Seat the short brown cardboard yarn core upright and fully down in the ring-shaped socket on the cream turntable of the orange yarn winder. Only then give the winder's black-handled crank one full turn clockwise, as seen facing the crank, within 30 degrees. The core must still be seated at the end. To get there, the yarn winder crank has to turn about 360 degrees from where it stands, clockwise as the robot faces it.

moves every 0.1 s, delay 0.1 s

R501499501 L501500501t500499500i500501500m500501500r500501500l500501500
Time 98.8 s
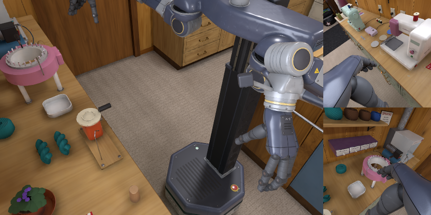C546 R425611482478593470409492541096t515488623i521606624m504606625r487607622l472604602e475611549 L551623325467595501473489596096t515512623i521394624m504394625r487393622l472396602e630610349

L497504503t500497501i500502501r500502500l500501501e502497501
L491511505499501501500t500491502i500504501m500503500r500504500l500503501e500498500
L484519508499502502500t500496501m500501500l500502501e498498499
L476528512499503503500m500501500r500501500l500499500e493499496
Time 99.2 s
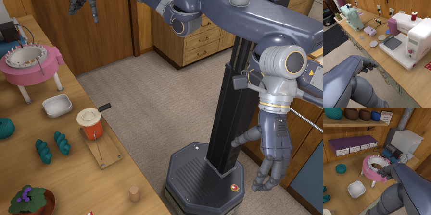C546 R425611482478593470409492541096t515488623i521606624m504606625r487607622l472604602e475611549 L548627327467594501474490596094t515506625i521398625m504396625r487396622l472398603e630609349

L471533514498503503500t500501500i500501500r500504500l500502501e489500492
R501500500 L470535515498503503500t500494501i500504501m500502500r500506500l500505503e483503488
L469536515498503503500t500496500i500504500m500504500r500504500l500501501e478508484
L469537515498504504500i500504500m500505500r500504500l500499500e473512484
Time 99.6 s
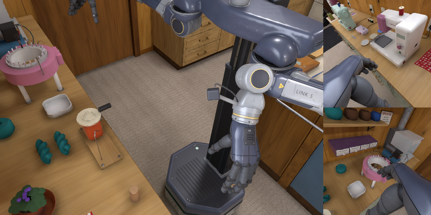C546 R425611482478593470409492541096t515488623i521606624m504606625r487607622l472604602e475611549 L535641332463593500479491597089t515503625i521401626m504397625r488402622l472401605e625609346

L469536515498504504500t500499499i500503499m500505500r500504500l501503501e472513484
L470536515498503504500t500497500i500504500m500505500r500504500e469512485
L470536515498503503500t500496500i500504500m500505500r500504500l500507503e466514485
L469536515498503503500t500496500i500504500m500505500r500504500e464516486
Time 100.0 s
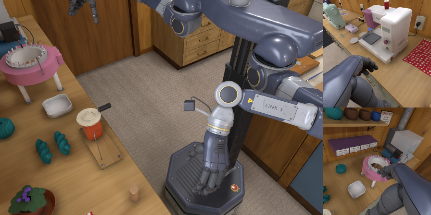C546 R425611482478593470409492541096t515488623i521606624m504606625r487607622l472604602e475611549 L519660339458591500485494599079t515500625i521407626m504404625r488406622l473404606e609616337

L469536515498503503500t500497500i500504500m500505500r500505500l500505502e461518489
L469536515498503503500t500497500i500504500m500505500r500504500l500504502e461521491
Re499500499 L469535515498503504500t500496500i500505500m500505500r500505500l500504501e462522495
L470536515498504504500i500505500m500505500r500504500l500504501e464521498
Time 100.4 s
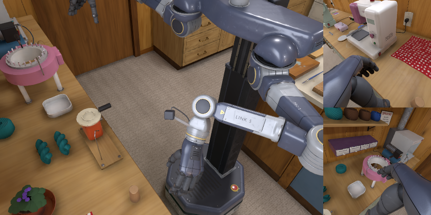C546 R425611482478593470409492541096t515488623i521606624m504606625r487607622l472604602e475612549 L506674345454589499490495599070t515496625i521411625m504410625r488411621l472409609e596622333

L470536515498504503500t500497500i500505500m500505500r500505500l500504500
L470536514498503503500t500497500m500505500
L470535514498503503500t500497500e466525506
L472534513498503503500t500499500m500501500e469520507
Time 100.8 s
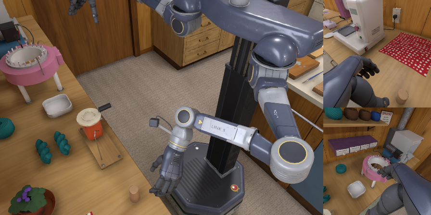C546 R425611482478593470409492541096t515488623i521606624m504606625r487607622l472604602e475612549 L492690351450587499495498600061t515492625i521417625m504416625r488416622l472414609e580633333

L477527511499502503500t500494500i500504500m500502500
L484519508499501502500t500498500i500501500m500501500
L492511504499501501500t500494500i500503500m500502500
L498504502t500501500i500498500m500499500
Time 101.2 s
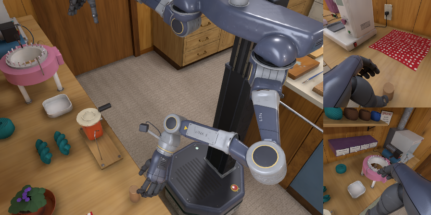C546 R425611482478593470409492541096t515488623i521606624m504606625r487607622l472604602e475612549 L482701355447585499498500600055t515488625i521419625m504417625r488417622l472414609e569641336

hold
Lm500499500
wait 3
L502499499
hold
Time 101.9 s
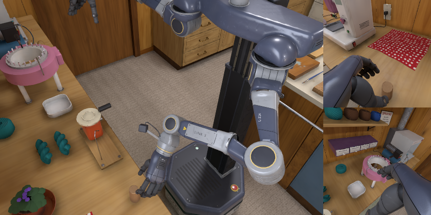C546 R425611482478593470409492541096t515488623i521606624m504606625r487607622l472604602e475612549 L482701356447585499499500600057t515489625i521417625m504417625r488417622l472414609e568642337

hold
L501500500i500501500m500501500r500501500l500501500
L498508500t500497500i500502500
L494517500t500492500i500504500m500502500r500502500l500502500e493508504
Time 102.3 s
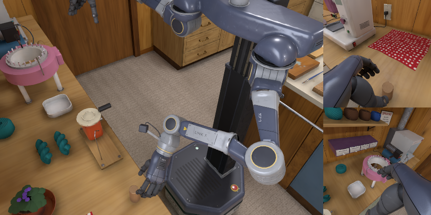C546 R425611482478593470409492541096t515488623i521606624m504606625r487607622l472604602e475612549 L482702355447585499499500600056t515489625i521418625m504417625r488417622l472415609e569642337

L493521500t500497500i500501500m500501500e491509505
L493521499t500493499i500504500m500503500r500504500l500504500e492510505
L494518499t500500499i500501500m500501500l500504500
L495515500t500495499i500504500m500502500r500506500l500506500e498514506
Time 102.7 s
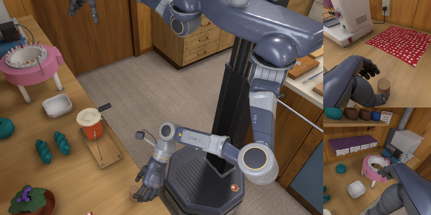C546 R425611482478593470409492541096t515488623i521606624m504606625r487607622l472604602e475612549 L478712355447585499499500600046t515482624i521422626m504420625r488421622l472419609e565647339

L495514501t500499500i500504500m500503500r500503500
L496513500t500491501i500512500m500512500r500510500l500506500
L498508500i500506500m500512500r500505500l500506500
Lt499497500i500506500m500507500r500505500l500506500
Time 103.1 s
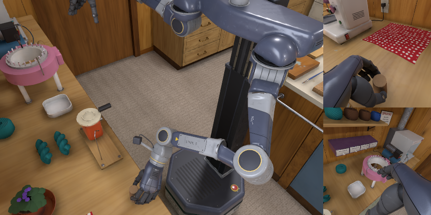C546 R425611482478593470409492541096t515488623i521606624m504606625r487607622l472604602e475612549 L476717355447585499499500600034t515477625i521429626m504427625r488428622l472425609e564651341

Lm500500499r500506500l500507500
Lt500493498i500506499m500501499l500506500
L501498500t501485497i500508498m500503499r500505500
L500489500t501484496i500509497
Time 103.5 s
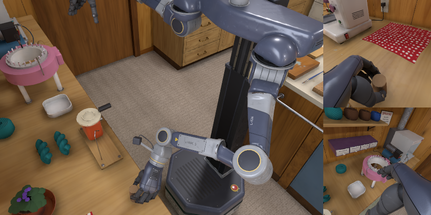C546 R425611482478593470409492541096t515488623i521606624m504606625r487607622l472604602e475612549 L476717355447585499499500600030t515476624i521431626m504430625r488435622l472433609e564651341

L497478502t501488497i500507498
L489469508500501501500i499509498m500503499r500501500l501501500e488487499
L478464515500502501500t502489498m500504499e476484503
L469467521500502500500e467486509
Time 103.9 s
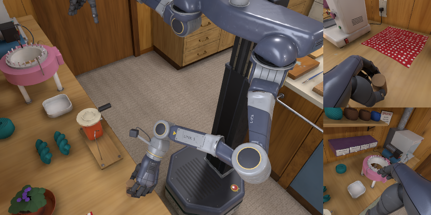C546 R425611482478593470409492541096t515488623i521606624m504606625r487607622l472604602e475612549 L472707357446584500500500600029t515475624i521431626m504430625r488436622l472434609e562648341

L463473525500502500500t502488497e461489515
L460475527500503500500t501486497i500510498e460489519
L460475527500503500500t501484496e463490521
L461474526500503500500t501484496i500511497m500504499e464489524
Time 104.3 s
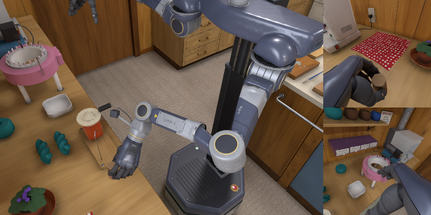C546 R425611482478593470409492541096t515488623i521606624m504606625r487607622l472604602e475612549 L455695368447585502503500600029t515475624i521431626m504431625r488437622l473435609e546642346

L462475526500503501500e465487526
L462475527500503501500e467486528
L463475528t502484496e469487531
L465476532500502500500e471489535
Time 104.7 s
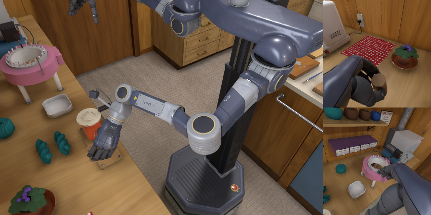C546 R425611482478593470409492541096t515488623i521606624m504606625r487607622l472604602e475612549 L438684380447585504507500600028t515475624i522431625m504431625r488437622l473435609e531637357

L469478536500503501500e473490537
L475481541500504501500e475489538
L481483546500504501500e479492539
L490488550500503501500e483494538
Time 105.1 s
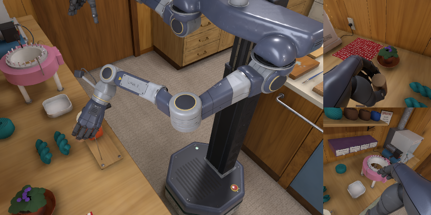C546 R425611482478593470409492541096t515488623i521606624m504606625r487607622l472604602e475612549 L424676397448585506512500599028t515474624i522431625m504431625r488437622l473435609e519632373

L497492552500503501500
L501497552500503500500
L503501550500502500500
L504509542500502500500
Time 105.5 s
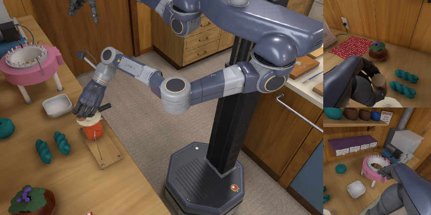C546 R425611482478593470409492541096t515488623i521606624m504606625r487607622l472604602e475611549 L422673420448585509516500599028t515474624i522431625m504431625r488437622l473435609e513630389

L504515530500503501500
L503518516e499506512
L502517506500502500500
L502510501
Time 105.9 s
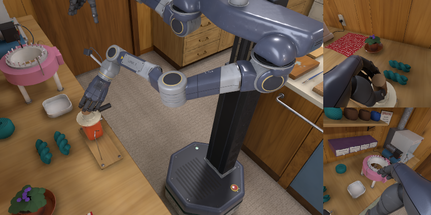C546 R425611482478593470409492541096t515488623i521606624m504606625r487607622l472604602e475611548 L423680431447584510519500598028t515474624i522431625m504431625r488437622l473435609e511633399

L502503500
hold
Li499511497m501505498
hold
hold
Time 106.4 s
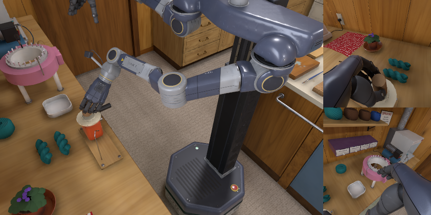C546 R425611482478593470409492541096t515488623i521606624m504606625r487607622l472604602e475611548 L423682432448585511520500598028t515475624i521431625m504431625r488437622l473435609e511634399

L502500499
L502503500501500499500
L502505500
L502504500
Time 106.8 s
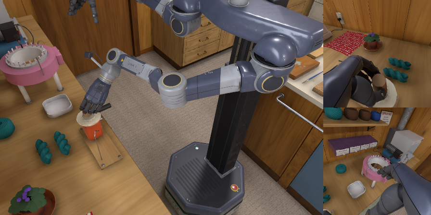C546 R425611482478593470409492541096t515488623i521606624m504606625r487607622l472604602e475611548 L423683432449585511520499598028t516475624i521431625m505431625r488437622l473435609e511634399

L502504499
L502504499
L502505499
L501504500
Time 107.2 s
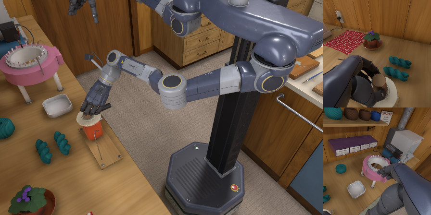C546 R425611482478593470409492541096t515488623i521606624m504606625r487607622l472604602e475611548 L423685432449585511520499598028t516475624i521431625m505431625r488437622l473435609e511635399

L501503500
L502502500
hold
hold
Re503498503 L502500500t501489498i499507499m500503500
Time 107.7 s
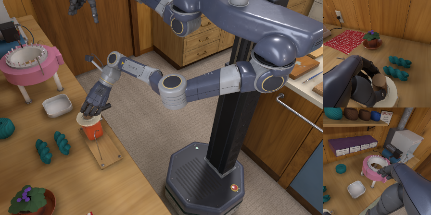C546 R425611482478593470409492541096t515488623i521606624m504606625r487607622l472604602e475611548 L423686432448585511520499598028t516475624i521431625m505431624r488437622l473435609e511636400

R502500499 Lt500497500i500502500m500501500
Re503497502 Lt500501500i500499500m500499500r500499500l500499500
R502501499 L502499500t500502500i500498500m500498500r500497500l500497500
Lt500503500i500497500m500496500r500496500l500496500
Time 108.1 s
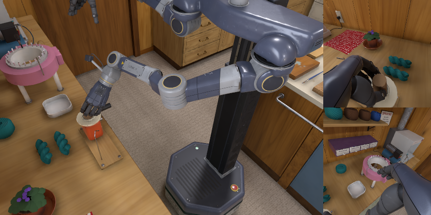C546 R425612482478593470409492541096t515488623i521606624m504606625r487607622l472604602e476610549 L423686432449585511520499598030t516476625i521430626m505431625r488437622l473435609e511636400

R502500499499500500500t500501500r500499500l500499500 L502498500t500506500i500495500m500494500r500492500l500492500
R502501498t500505502i500497501m500498500e502499502 Lt499513499i500487499m500486500r500485500l500481500
R503502498t500502501m500497500r500497500l500498501e504497503 L502495499t499503500i500498500m500498501r500492500l500492500
R504504498499501500500t500507502m500499500r500497500e504498503 L503488499t499507500i500493500m500493501r500489500l500490500
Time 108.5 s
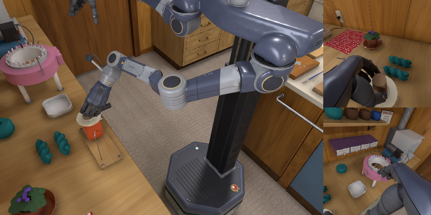C546 R425612481478592469409493541096t515489623i521605624m504606625r487606622l472603603e477610550 L423686432449585511520499598044t516483625i521423626m505423625r488427622l473424610e511636400

R504506497t500503500i500496500m500496500r500497500 L505480498t500503500i500498500m499498500r500494500l500497500
R504509494498501499500t500504501i500498501m500499500r500496500l500497502e502500502 L507473496t500506500i500494500m499494500r500492500
R505514491497501499500t500510502i500494502m500497501r500495500l500496502e505498504 L510470494500499500500t500502500i500498500m500498500r500498500l500499500
R508524487496501499500t500502500i500496500m500495500l500499500e502506503 L517472487500498500500t500504500i500496500m500497500r500497500l500496500
